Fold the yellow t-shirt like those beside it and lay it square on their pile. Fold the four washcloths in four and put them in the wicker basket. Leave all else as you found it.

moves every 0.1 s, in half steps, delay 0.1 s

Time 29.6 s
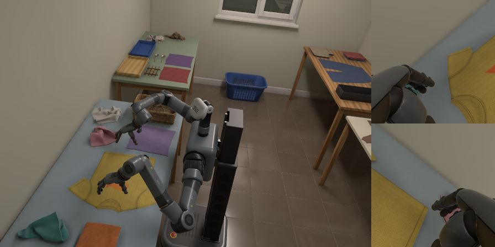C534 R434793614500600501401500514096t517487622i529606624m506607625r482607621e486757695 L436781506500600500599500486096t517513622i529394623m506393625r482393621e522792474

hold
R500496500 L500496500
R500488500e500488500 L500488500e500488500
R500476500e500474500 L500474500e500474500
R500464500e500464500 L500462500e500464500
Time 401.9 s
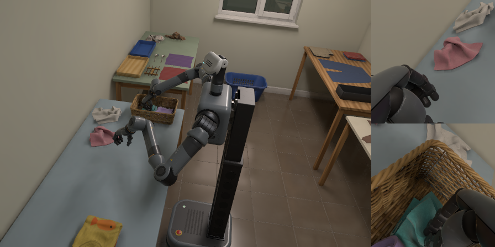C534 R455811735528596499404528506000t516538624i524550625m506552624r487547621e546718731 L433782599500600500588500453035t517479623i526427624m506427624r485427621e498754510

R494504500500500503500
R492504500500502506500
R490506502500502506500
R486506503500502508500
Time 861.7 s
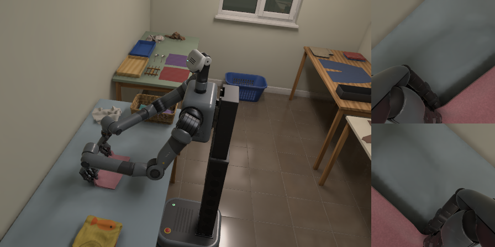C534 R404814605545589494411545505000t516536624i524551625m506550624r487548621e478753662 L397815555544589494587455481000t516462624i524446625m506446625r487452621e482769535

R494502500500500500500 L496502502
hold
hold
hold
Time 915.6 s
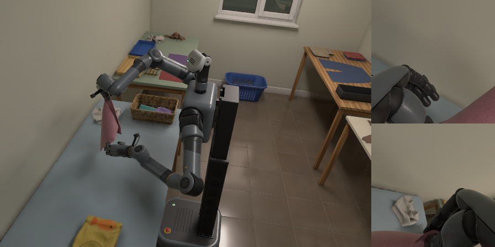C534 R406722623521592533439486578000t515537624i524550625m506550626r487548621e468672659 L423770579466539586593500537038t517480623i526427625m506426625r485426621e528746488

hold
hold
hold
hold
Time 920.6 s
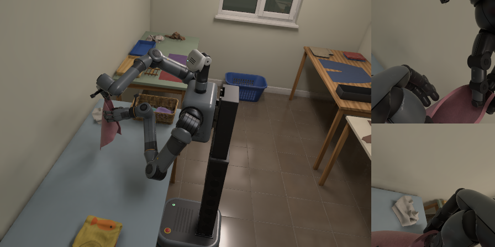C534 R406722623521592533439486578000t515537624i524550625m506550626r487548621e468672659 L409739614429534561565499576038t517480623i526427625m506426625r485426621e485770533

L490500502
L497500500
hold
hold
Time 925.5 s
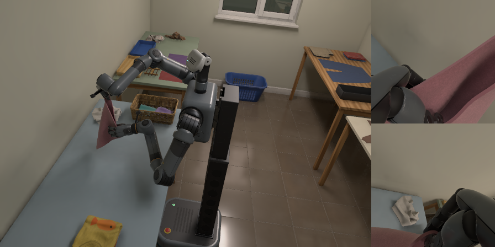C534 R406722623521592533439486578000t515537624i524550625m506550626r487548621e468672659 L413768615428534561565500576007t517465623i525441624m506441624r487446621e496773526

L500500500
hold
hold
hold
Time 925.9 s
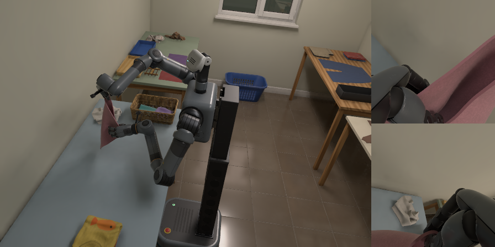C534 R406722623521592533439486578000t515537624i524550625m506550626r487548621e468672659 L413768615428534561565500576008t517466623i525440625m506441624r487446621e496773526

hold
hold
hold
hold
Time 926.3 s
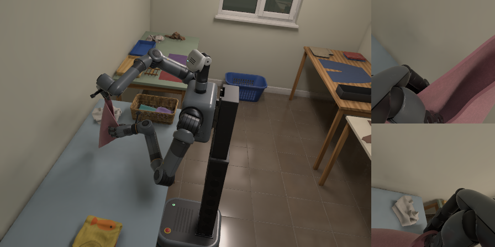C534 R406722623521592533439486578000t515537624i524550625m506550626r487548621e468672659 L413768615428534561565500576008t517466623i525440625m506441624r487446621e496773526

hold
hold
hold
hold
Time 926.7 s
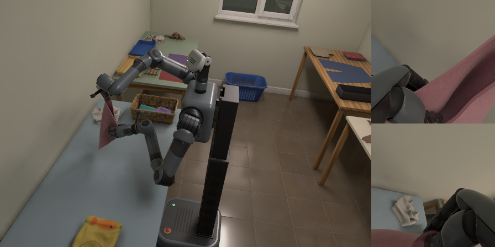C534 R406722623522592533439486578000t515537624i524550625m506550626r487548621e468672659 L413768615428534561565500576008t517466623i525440625m506441624r487446621e496773526

hold
hold
hold
hold
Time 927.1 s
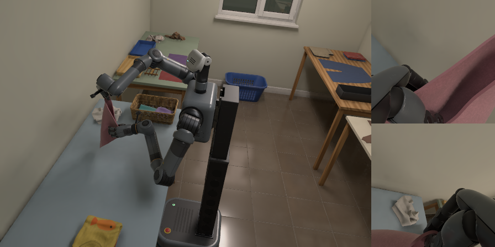C534 R406722623521592533439486578000t515537624i524550625m506550626r487548621e468672659 L413768615428534561565500576008t517466623i525440625m506441624r487446621e496773526

hold
hold
hold
hold
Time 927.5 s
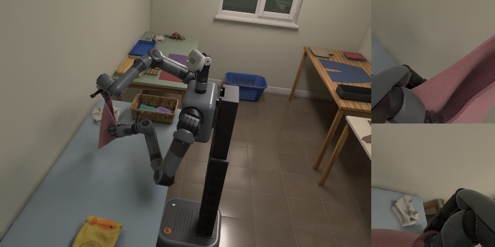C534 R406722623521592533439486578000t515537624i524550625m506550626r487548621e468672659 L413768615428534561565500576008t517466623i525440625m506441624r487446621e496773526

hold
hold
hold
hold
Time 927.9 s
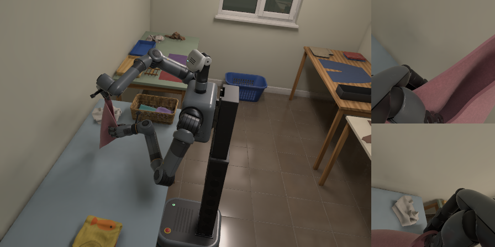C534 R406722623521592533439486578000t515537624i524550625m506550626r487548621e468672659 L413768615428534561565500576008t517466623i525440625m506441624r487446621e496773526

hold
hold
hold
hold
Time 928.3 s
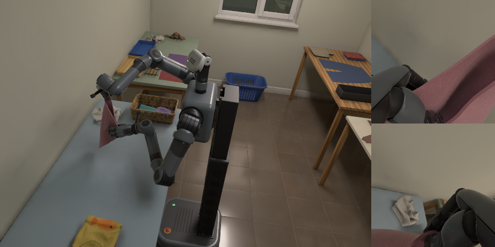C534 R406722623521592533439486578000t515537624i524550625m506550626r487548621e468672659 L413768615428534561565500576008t517466623i525440625m506441624r487446621e496773526

hold
hold
hold
hold
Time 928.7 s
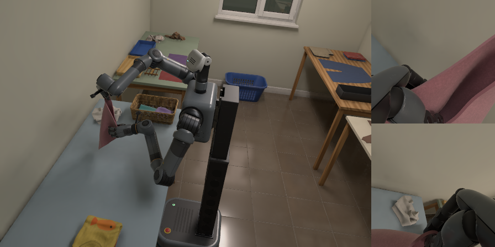C534 R406722623521592533439486578000t515537624i524550625m506550626r487548621e468672659 L413768615428534561565500576008t517466623i525440625m506441624r487446621e496773526

hold
hold
hold
hold
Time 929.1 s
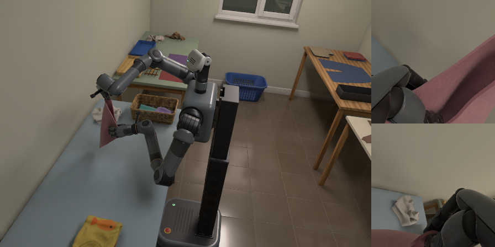C534 R406722623521592533439486578000t515537624i524550625m506550626r487548621e468672659 L413768615428534561565500576008t517466623i525440625m506441624r487446621e496773526

L506502497
L511506494499498499500
L518510492496496496500
L521510492497498494500
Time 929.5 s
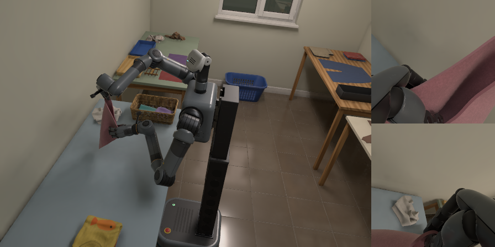C534 R406722623522592533439486578000t515537624i524550625m506550626r487548621e468672659 L415769614428535560564500577008t517466623i525440625m506441624r487446621e498773525

L522510491497498494500
L522512488496498496500e511500491
L522512488496496496500e511498488
L522510488e511500491
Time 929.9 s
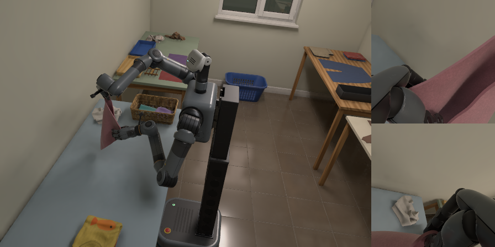C534 R406722623522592533439486578000t515537624i524550625m506550626r487548621e468672659 L420772611429540558563500578008t517466623i525440625m506441624r487446621e501774524

L520508491498498496500e513502493
L515506493t500503500i500498500m500497500r499492500
hold
hold
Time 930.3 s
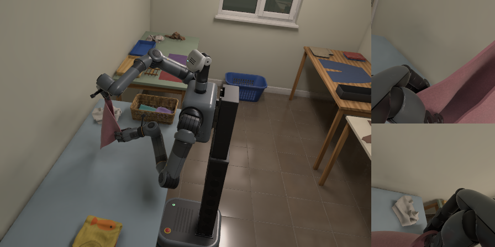C534 R406722623521592533439486578000t515537624i524550625m506550626r487548621e468672659 L423773610429542556562500579011t517467623i525439624m506440624r486442621e503774522

hold
hold
Lt500500501
hold
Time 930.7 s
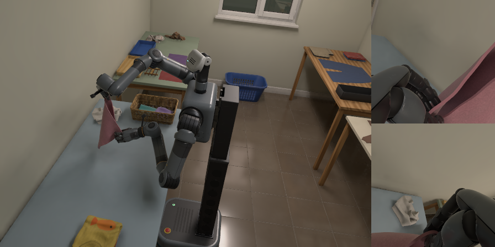C534 R406722623522592533439486578000t515537624i524550625m506550626r487548621e468672659 L423773610429542556562500579014t517469623i525438625m506438624r486438621e503774522

hold
hold
hold
hold
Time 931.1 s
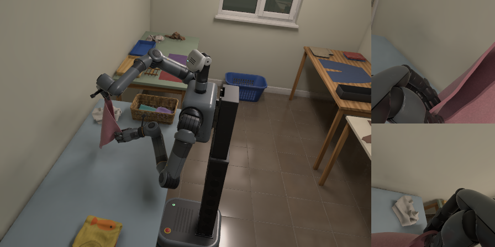C534 R406722623521592533439486578000t515537624i524550625m506550626r487548621e468672659 L423773610429542556562500579014t517469624i525438625m506438624r486438621e503774522

hold
hold
hold
hold
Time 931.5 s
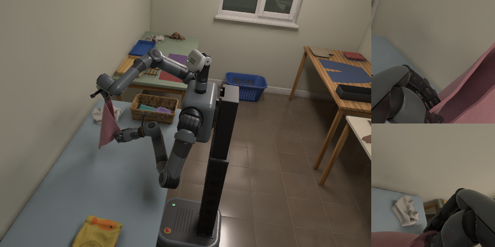C534 R406722623521592533439486578000t515537624i524550625m506550626r487548621e468672659 L423773610429542556562500579014t517468624i525438625m506438624r486438621e503774522

hold
hold
hold
hold
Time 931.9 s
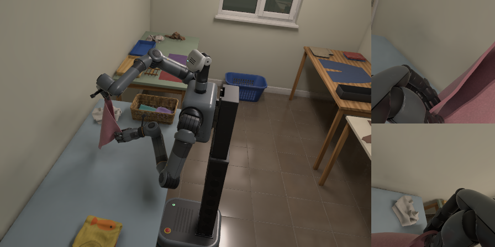C534 R406722623521592533439486578000t515537624i524550625m506550626r487548621e468672659 L423773610429542556562500579014t517468624i525438625m506438624r486438621e503774522

hold
hold
hold
hold
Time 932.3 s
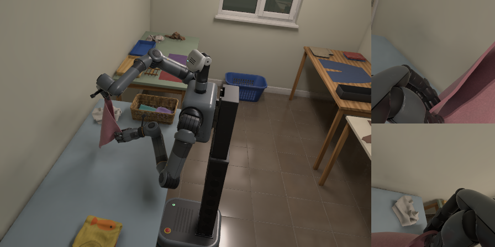C534 R406722623521592533439486578000t515537624i524550625m506550626r487548621e468672659 L423773610429542556562500579014t517468624i525438625m506438624r486438621e503774522

hold
hold
hold
hold
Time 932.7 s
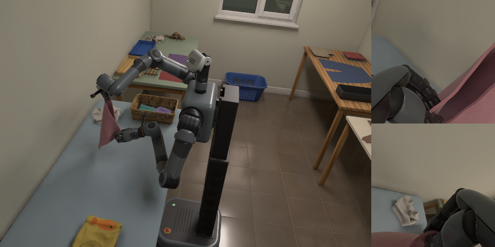C534 R406722623521592533439486578000t515537624i524550625m506550626r487548621e468672659 L423773610429542556562500579014t517468624i525438625m506438624r486438621e503774522

hold
hold
hold
hold
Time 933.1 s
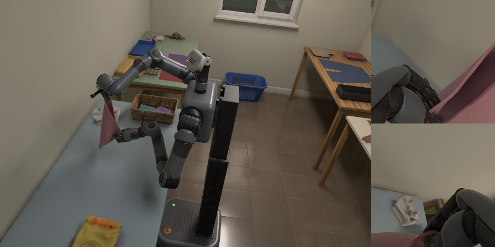C534 R406722623521592533439486578000t515537624i524550625m506550626r487548621e468672659 L423773610429542556562500579014t517468624i525438625m506438624r486438621e503774522

hold
hold
hold
hold
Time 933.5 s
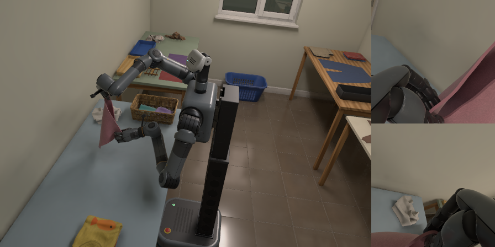C534 R406722623521592533439486578000t515537624i524550625m506550626r487548621e468672659 L423773610429542556562500579014t517468624i525438625m506438624r486438621e503774522

hold
hold
hold
hold
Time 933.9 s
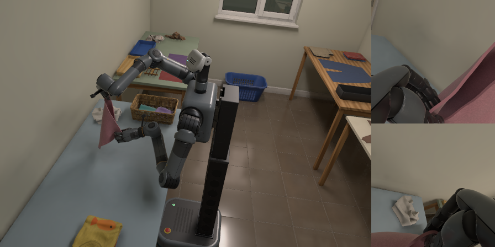C534 R406722623521592533439486578000t515537624i524550625m506550626r487548621e468672659 L423773610429542556562500579014t517468624i525438625m506438624r486438621e503774522

hold
hold
hold
hold
